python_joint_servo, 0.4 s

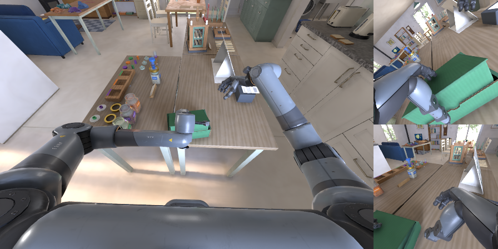R joints 36 40 -18 87 68 -69 30, 669 -184 1032, -18 56 -81, 98 14 -13, 63, tips 17 7 123, 27 86 125, 6 86 124, -16 86 121. L joints 50 39 -80 113 12 -87 101, 527 21 934, 11 1 -99, -98 -19 -11, 96, tips 16 9 123, 29 -104 124, 6 -105 124, -18 -103 121. Torso joints 737. Base. Head 2 54. Camera 123 2 1482, 59 2 -81, 3 -100 0
right.servo_j([0.626, 0.699, -0.319, 1.522, 1.192, -1.211, 0.520])
right.gripper.move(0.063)
right.move_thumb(0.017, 0.007, 0.123)
right.move_index(0.027, 0.086, 0.125)
right.move_middle(0.006, 0.086, 0.124)
right.move_ring(-0.016, 0.086, 0.121)
left.servo_j([0.873, 0.682, -1.392, 1.975, 0.208, -1.520, 1.763])
left.gripper.move(0.096)
left.move_thumb(0.016, 0.009, 0.123)
left.move_index(0.029, -0.104, 0.124)
left.move_middle(0.006, -0.105, 0.124)
left.move_ring(-0.018, -0.103, 0.121)
torso.move(0.737)
base.move(0.000, 0.000, 0.000)
head.move(0.028, 0.944)

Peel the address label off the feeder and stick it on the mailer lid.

right.move_index(0.027, 0.086, 0.124)
right.move_middle(0.006, 0.087, 0.124)
left.servo_j([0.850, 0.677, -1.372, 1.983, 0.290, -1.514, 1.736])
left.move_thumb(0.017, 0.013, 0.122)
left.move_index(0.029, -0.107, 0.123)
left.move_middle(0.006, -0.109, 0.125)
left.move_ring(-0.018, -0.106, 0.121)
head.move(0.026, 0.944)
